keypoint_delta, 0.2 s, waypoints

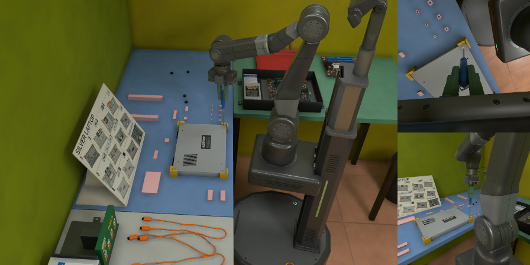R 105 975 1382, 5 99 -13, 88 -10 -46, 13. Base. Camera 1151, 0 65 76, 100 0 0

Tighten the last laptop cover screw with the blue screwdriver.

R500499499507498487497502517 B500500500
